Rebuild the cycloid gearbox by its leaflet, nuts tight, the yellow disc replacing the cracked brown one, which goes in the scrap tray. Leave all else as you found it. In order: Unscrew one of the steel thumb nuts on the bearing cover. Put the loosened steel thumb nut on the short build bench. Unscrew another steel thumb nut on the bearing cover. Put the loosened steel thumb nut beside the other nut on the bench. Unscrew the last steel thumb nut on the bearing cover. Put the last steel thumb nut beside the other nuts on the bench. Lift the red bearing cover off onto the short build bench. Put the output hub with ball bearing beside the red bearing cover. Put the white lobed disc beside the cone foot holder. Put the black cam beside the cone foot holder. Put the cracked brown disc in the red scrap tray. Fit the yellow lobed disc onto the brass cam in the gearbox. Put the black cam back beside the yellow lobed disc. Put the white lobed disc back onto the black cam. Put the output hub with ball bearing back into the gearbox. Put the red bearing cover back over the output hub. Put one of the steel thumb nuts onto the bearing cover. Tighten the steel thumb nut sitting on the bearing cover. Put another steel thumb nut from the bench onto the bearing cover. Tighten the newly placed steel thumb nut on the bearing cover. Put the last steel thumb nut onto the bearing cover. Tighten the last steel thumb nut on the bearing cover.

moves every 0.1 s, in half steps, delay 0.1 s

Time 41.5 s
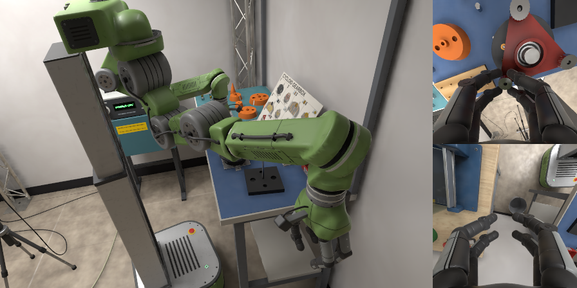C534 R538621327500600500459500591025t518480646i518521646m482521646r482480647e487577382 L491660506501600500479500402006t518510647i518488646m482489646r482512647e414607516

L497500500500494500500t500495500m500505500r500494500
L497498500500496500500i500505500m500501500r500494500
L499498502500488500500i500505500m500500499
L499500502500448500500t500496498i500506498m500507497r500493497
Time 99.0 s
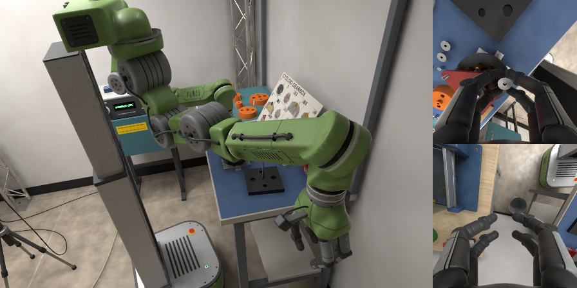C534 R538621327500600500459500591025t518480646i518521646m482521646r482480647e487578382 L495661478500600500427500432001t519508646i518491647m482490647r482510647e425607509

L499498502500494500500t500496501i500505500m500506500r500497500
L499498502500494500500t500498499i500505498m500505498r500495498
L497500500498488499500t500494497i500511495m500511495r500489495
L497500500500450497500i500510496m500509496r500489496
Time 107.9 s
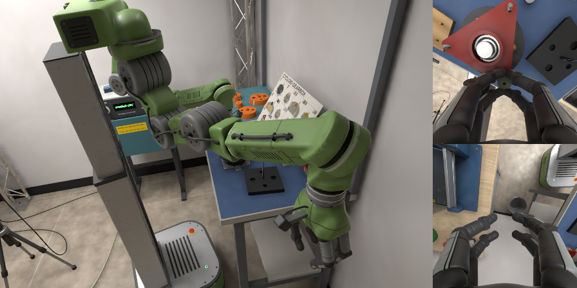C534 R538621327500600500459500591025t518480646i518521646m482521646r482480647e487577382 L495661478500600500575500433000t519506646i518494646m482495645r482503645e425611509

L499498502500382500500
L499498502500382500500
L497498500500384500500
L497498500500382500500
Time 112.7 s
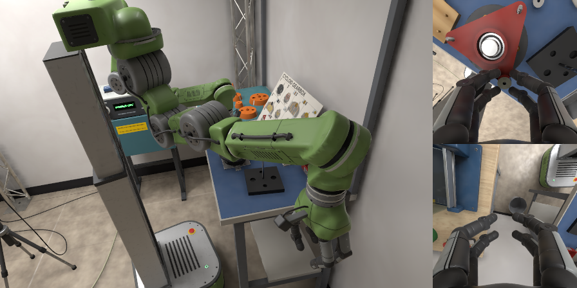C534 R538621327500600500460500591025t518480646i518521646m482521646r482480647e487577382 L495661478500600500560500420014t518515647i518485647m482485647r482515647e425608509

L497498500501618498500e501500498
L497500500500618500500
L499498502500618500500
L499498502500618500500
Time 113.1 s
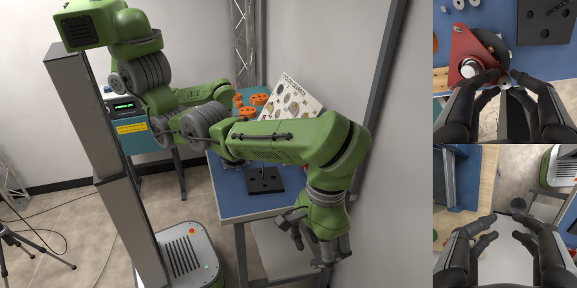C534 R538621327500600500459500591025t518480646i518521646m482521646r482480647e487577382 L495661478500600500488500401014t518515647i518485647m482485647r482515647e424607509

L496498502500612500500
L496498502500570500500
L497498500500526500500
hold
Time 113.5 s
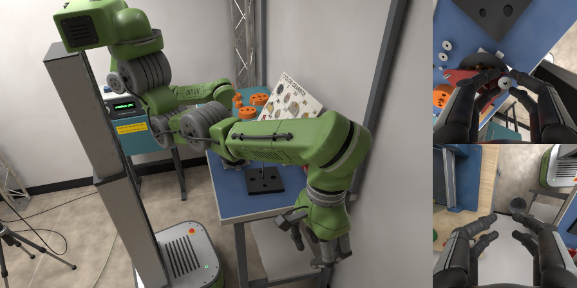C534 R538621327500600500459500591025t518480646i518521646m482521646r482480647e487577382 L495661478500600500424500435014t518515647i518485647m482485647r482515647e424604509

L499500502
Lt500497500i500503500m500504500r500497500
L499498502498498499500t500495500i500505500m500506500r500495500
L497498500498496499500t500495500i500505500r500495500
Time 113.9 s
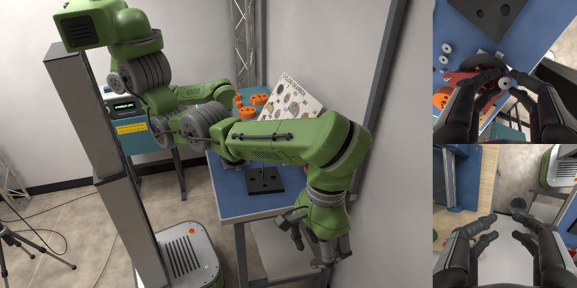C534 R538621327500600500459500591025t518480646i518521646m482521646r482480647e487577382 L495661478500600500424500436013t518515647i518485647m482486647r482515647e424604509

L496500502500494500500t500495500i500505500m500506500r500495500
L496500502500494500500t500495500i500505500m500506500r500495500
L497498500500494500500t500495500i500505500r500495500
L499500502500494500500t500499499i500501499m500503499r500498499
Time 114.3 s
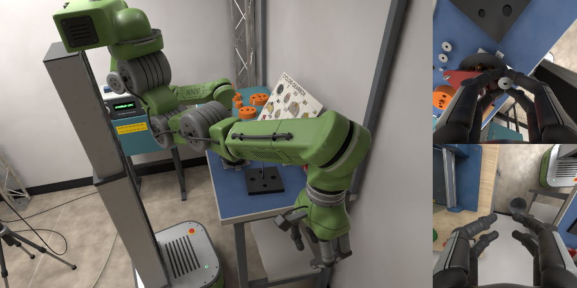C534 R538621327500600500459500591025t518480646i518521646m482521646r482480647e487577382 L495661478500600500426500433001t518508647i518491647m482492647r482509647e424604509

L499500502500494500500t500496498i500505497m500507496r500494497
L499500502500488500500t500493496i500510495m500512494r500489494
L497498500500450500500t500493497i500509496m500511495r500490495
L497498500500408500500r500491496
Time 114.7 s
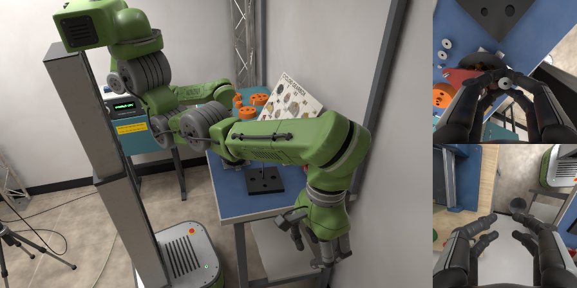C534 R538621327500600500459500591025t518480646i518521646m482521646r482480647e487577382 L495661478500600500430500429000t518507646i518494646m482494647r482507646e424604509

L497498500500386500500r500491496
L497498500500382500500t500493497i500509496m500512495r500489496
L499498502501382498500t500492497i500510496m500513494r500488495
L499498502501382498500t500491496i500511495m500514493r500488494
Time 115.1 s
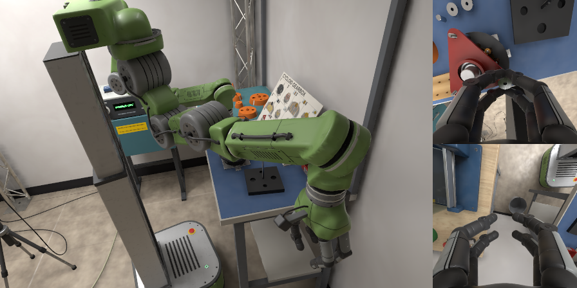C534 R538621327500600500459500591025t518480646i518521646m482521646r482480647e487577382 L495661478500600500509500400000t518507646i518495645m482494647r482506646e425609509

L499498502500384500500r500490495
L500496500498382499500r500489495
L499496502500382500500
L499498502500382500500
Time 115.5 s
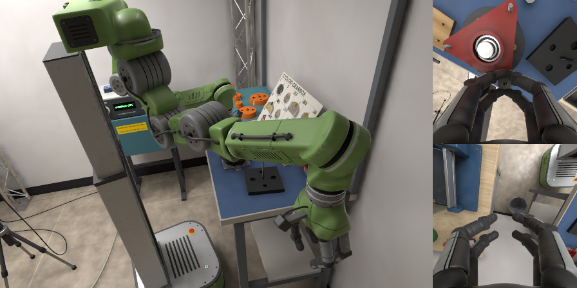C534 R538621327500600500459500591025t518480646i518521646m482521646r482480647e487577382 L495661478500600500575500434000t519504645i518497645m482496646r482504645e425613508

L499498502500382500500
L499496502501382498500
L499498502500384500500
L499498502500384500500
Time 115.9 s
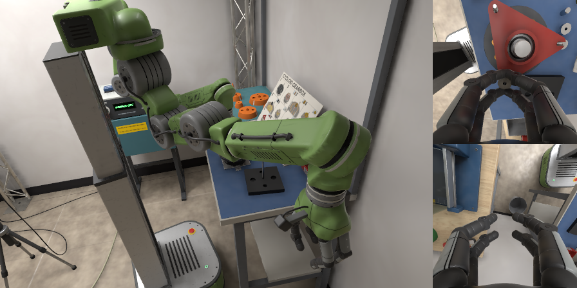C534 R538621327500600500459500591025t518480646i518521646m482521646r482480647e487577382 L495661478500600500597500525000t519504645i518497645m482496646r482504645e426618508

L499498502500382500500i500509496
L499498502500382500500e508506496
L499498502500382500500
L499498502500382500500e505498497
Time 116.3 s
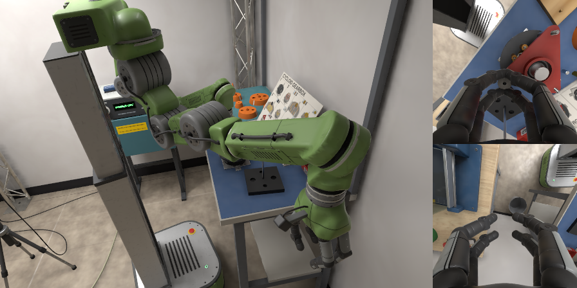C534 R538621327500600500459500591025t518480646i518521646m482521646r482480647e487577382 L495661478500600500554500584000t519504645i518497645m482495646r482504645e427621508

L499498502500384500500
L499498502500382500500
L499498502500382500500
L499498502500382500500
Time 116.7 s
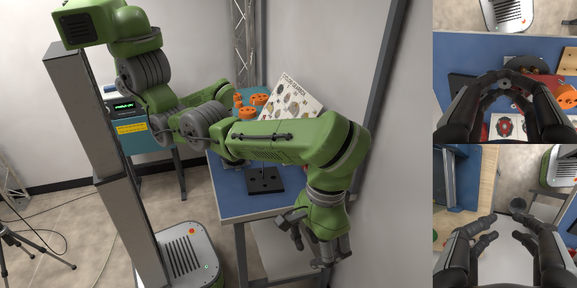C534 R538621327500600500459500591025t518480646i518521646m482521646r482480647e487577382 L495661478500600500460500592000t519504645i518497645m482496646r482503645e428623507

L499498502500382500500
L499496502500384500500
L499496502498384499500
L497498503498382499500
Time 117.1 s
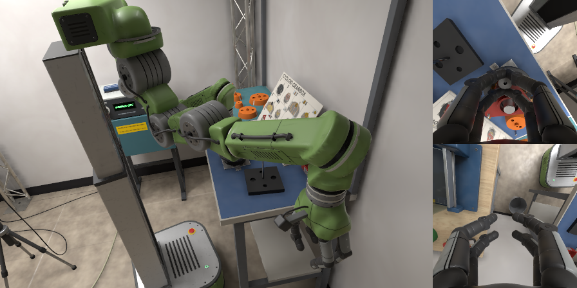C534 R538621327500600500459500591025t518480646i518521646m482521646r482480647e487577382 L495661478499600500405499530000t519505646i518497645m482497646r482504646e429626507

L496498502500382500500
L497498500500390500500
L497498500500432500500
L497498500500474500500
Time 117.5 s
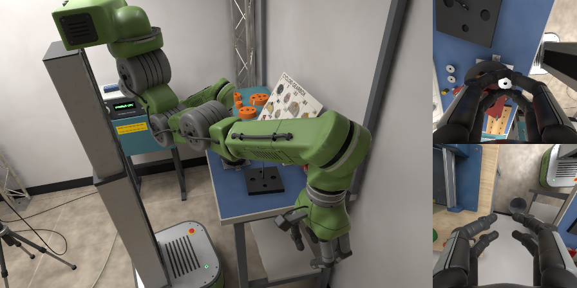C534 R538621327500600500459500591025t518480646i518521646m482521646r482480647e487577382 L495661478500600500409500458000t519505646i518497645m482497645r482504646e429626507

L497498500
hold
hold
L497498500500502500500t500496498i500504498m500506497r500494497
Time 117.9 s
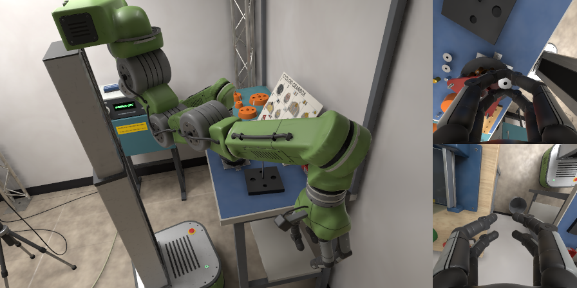C534 R538621327500600500459500591025t518480646i518521646m482521646r482480647e487577382 L495661478500600500415500448000t519505646i518497645m482497646r482504646e429626507

L497498500500512500500t500504500i500495501m500496500r500504500
L497498500500552500500t500509501i500488502m500489501r500510501
L497498500500594500500t499511501i500487502m500488501r500512501
L497498500500614500500t499509501i500488501m500488501r500511501
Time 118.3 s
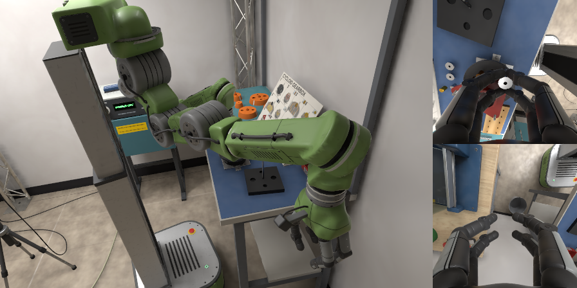C534 R538621327500600500459500591025t518480646i518521646m482521646r482480647e487577382 L495660478500600500404500471004t519511646i518491646m482491646r482509646e429625507

L499498502498618499500t500503500i500495500m500495500r500505500
L499500502498618499500i500499500m500499500r500501500
L496500502500618500500t500499500i500501500r500499500
L496498502500618500500
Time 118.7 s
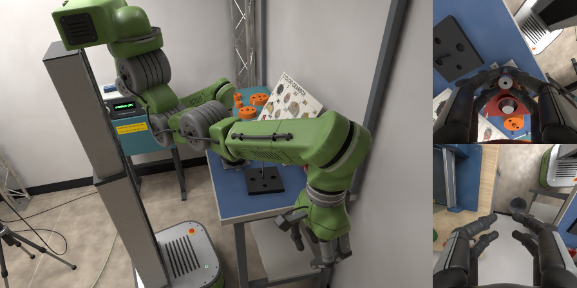C534 R538621327500600500459500591025t518480646i518521646m482521646r482480647e487577382 L495660478500600500423500563016t519516646i518484646m482484646r482516646e427621507

L497498500500618500500i500501500r500499500
L497498500500620500500
L497498500500618500500
L499500502500618500500
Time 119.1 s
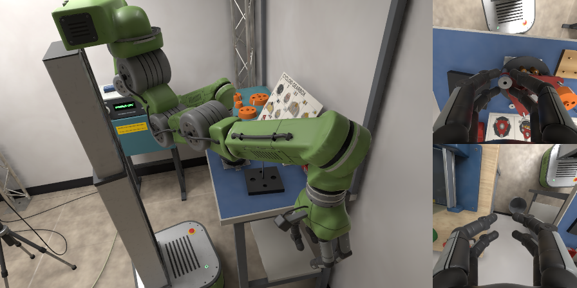C534 R538621327500600500459500591025t518480646i518521646m482521646r482480647e487577382 L495660478499600500488500599014t518515646i518485646m482485646r482515646e427618508

L499500502500618500500
L496498502500618500500
L496498502498618499500
L497500500498618499500
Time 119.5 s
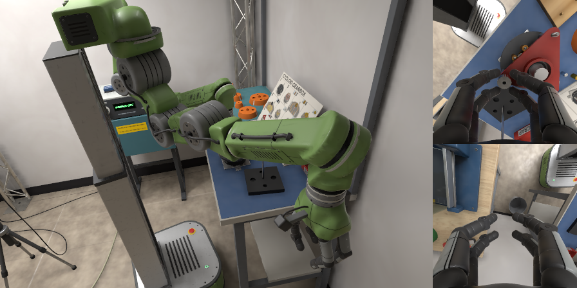C534 R538621327500600500459500591025t518480646i518521646m482521646r482480647e487577382 L495660478499600500576500565014t518515646i518485646m482485646r482515646e426614508

L497500500501618498500
L497498500501620498500
L497498500500620500500
L497498503500618500500
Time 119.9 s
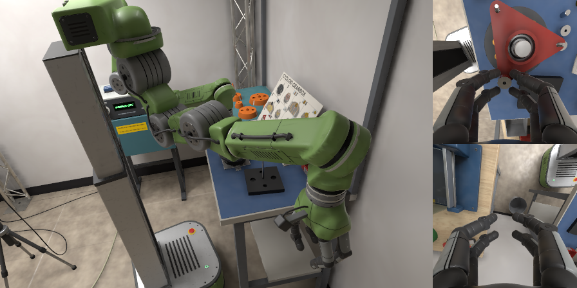C534 R538621327500600500459500591025t518480646i518521646m482521646r482480647e487577382 L495660478500600501599500484014t518515646i518485646m482485646r482515646e425610508

L497498503500618500500
L499498502500618500500
L497500500500618500500e500494500
L497500500498618499500e500502500
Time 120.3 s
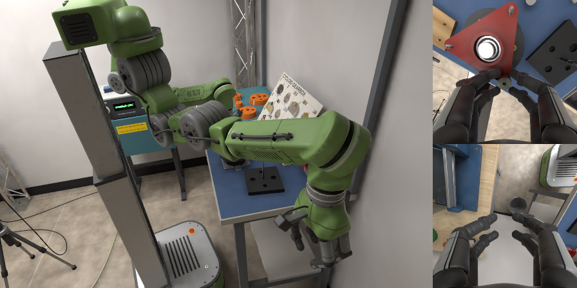C534 R538621327500600500459500591025t518480646i518521646m482521646r482480647e487577382 L495660478500600501551501414014t518515646i518485646m482485646r482515646e425607509

L497498500498618499500e500502500
L499498502500620500500e503502500
L496498502500618500500
L496498502500618500500
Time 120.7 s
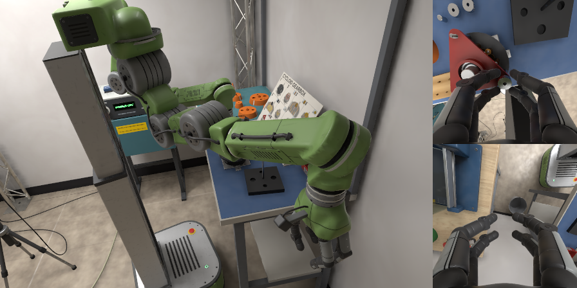C534 R538621327500600500459500591025t518480646i518521646m482521646r482480647e487577382 L495660478500600500467500406014t518515646i518485646m482485646r482515646e424607509

L497498500500612500500
L497500500500570500500
L499500502500526500500
Le501518498
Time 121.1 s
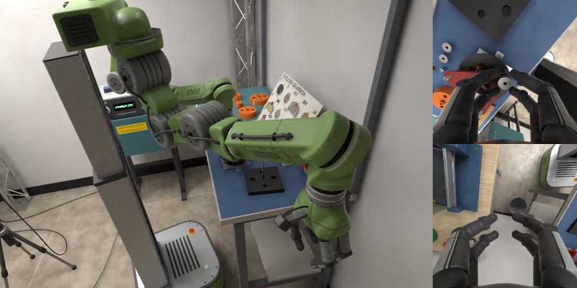C534 R538621327500600500459500591025t518480646i518521646m482521646r482480647e487577382 L495661478500600500424500435014t518515646i518485646m482485646r482515646e424604509

Le501520498
L496498502
hold
Lt500497500i500502500m500502500r500498500
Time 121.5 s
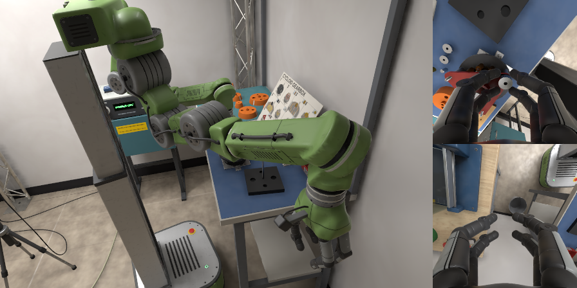C534 R538621327500600500459500591025t518480646i518521646m482521646r482480647e487577382 L495660478500600500424500435014t518515646i518485646m482485646r482515646e424606509

L497500500500498500500t500495500i500505500m500504500r500496500
L497500500498496499500r500496500
L497500500498494499500t500495500i500505500m500504500r500495500
L496498502500494500500t500495500i500505500m500504500r500495500
L496498502500494500500t500495500i500505500m500504500r500495500
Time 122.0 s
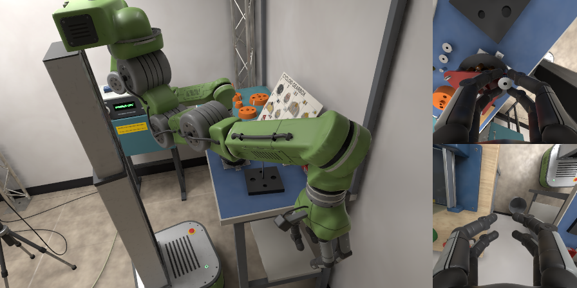C534 R538621327500600500459500591025t518480646i518521646m482521646r482480647e487577382 L495660478500600500425500433004t518510647i518490647m482488646r482511646e424606509

L497498500500494500500t500498500i500505500m500504500r500495500
L499500502500494500500t500501500m500504501
L499500502500488500500t500498499i500502499m500501500r500499499
L499500502500450500500t500494498i500506497m500505497r500494497
